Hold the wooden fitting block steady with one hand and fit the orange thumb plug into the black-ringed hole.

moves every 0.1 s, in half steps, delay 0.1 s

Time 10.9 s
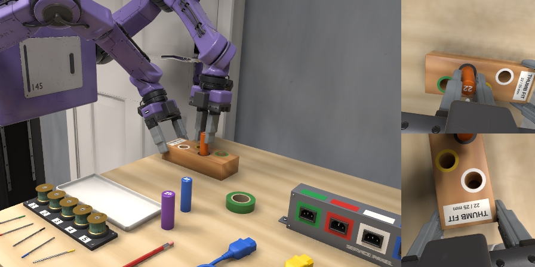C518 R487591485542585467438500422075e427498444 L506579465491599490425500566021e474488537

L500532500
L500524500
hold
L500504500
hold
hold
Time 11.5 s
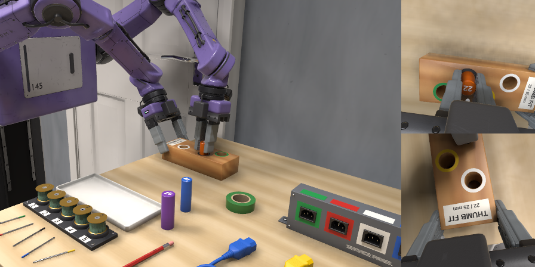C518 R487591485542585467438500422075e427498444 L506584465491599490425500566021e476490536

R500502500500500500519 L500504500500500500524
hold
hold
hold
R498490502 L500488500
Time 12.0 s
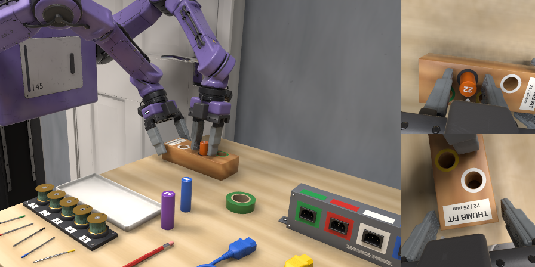C518 R487592485542585467438500421094e427498444 L506585465491599490425500566045e476491536

R496472504502500502500 L502472502
R490446508504500506500 L506444506
R484420514510500512500 L512418514
R480408515513500518500 L517404523
R478412515517500523500 L523408529
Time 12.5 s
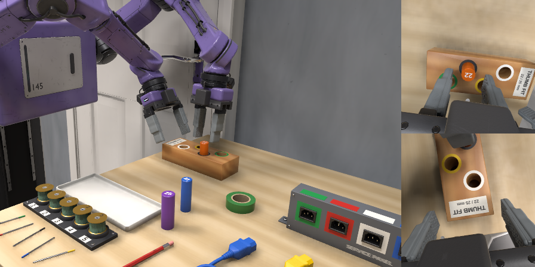C518 R485581487538588470438500421094e425495442 L508574466491599489425500566045e474487538

R482430513517500523500 L523428527
R488450510515500520500 L521450523
R494472506510500514500 L514470514
R498486502
R498496502502500502500 L502496502
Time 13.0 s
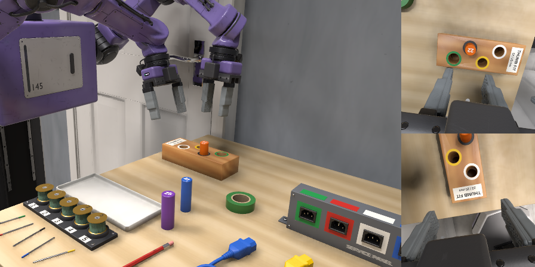C518 R482569489525595480438500421094e422491435 L512561471491599489425500566045e472483544

hold
hold
hold
hold
hold
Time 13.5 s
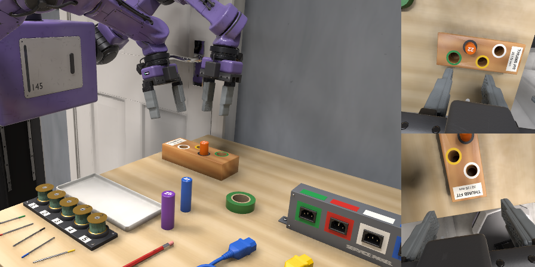C518 R482568489525595481438500421094e422491435 L512561472491599490425500566045e472483544

hold
hold
hold
hold
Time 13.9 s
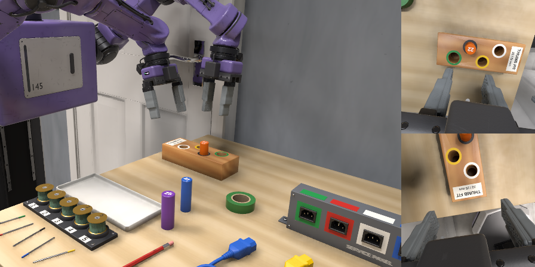C518 R482568489525595481438500421094e422491435 L512561472491599490425500566045e472483544

hold
hold
hold
hold
hold
R500500500
done
